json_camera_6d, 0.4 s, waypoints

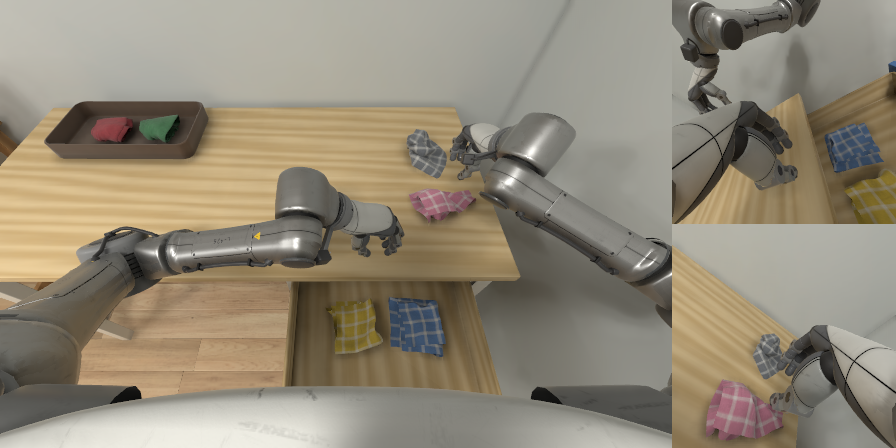R 288 -137 665, 0 41 91, 0 -91 41, 36, tips 14 25 134, 25 77 135, 7 77 135, -11 77 131. L 85 54 594, 14 53 84, -97 25 0, 26, tips 15 -29 135, 25 -72 135, 7 -72 135, -11 -72 131. Base. Head 0 56. Camera 1458, 0 -56 -83
{"right": {"position": [0.288, -0.137, 0.665], "rotation": [-1.000, 0.000, -0.001, 0.000, -0.913, 0.408], "gripper": 0.036, "thumb": [0.014, 0.025, 0.134], "index": [0.025, 0.077, 0.135], "middle": [0.007, 0.077, 0.135], "ring": [-0.011, 0.077, 0.131]}, "left": {"position": [0.085, 0.054, 0.594], "rotation": [0.211, 0.809, -0.548, -0.968, 0.252, -0.001], "gripper": 0.026, "thumb": [0.015, -0.029, 0.135], "index": [0.025, -0.072, 0.135], "middle": [0.007, -0.072, 0.135], "ring": [-0.011, -0.072, 0.131]}, "base": [0.000, 0.000, 0.000], "head": [0.001, 0.976]}

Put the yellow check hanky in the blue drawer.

{"right": {"position": [0.288, -0.171, 0.615], "rotation": [-1.000, -0.001, -0.001, 0.000, -0.913, 0.408], "gripper": 0.036, "thumb": [0.014, 0.025, 0.134], "index": [0.025, 0.076, 0.135], "middle": [0.007, 0.076, 0.135], "ring": [-0.011, 0.077, 0.131]}, "left": {"position": [0.085, 0.021, 0.544], "rotation": [0.211, 0.810, -0.547, -0.968, 0.252, 0.000], "gripper": 0.027, "thumb": [0.015, -0.029, 0.134], "index": [0.025, -0.072, 0.135], "middle": [0.007, -0.072, 0.135], "ring": [-0.011, -0.072, 0.131]}, "base": [0.000, 0.000, 0.000], "head": [0.001, 0.976]}
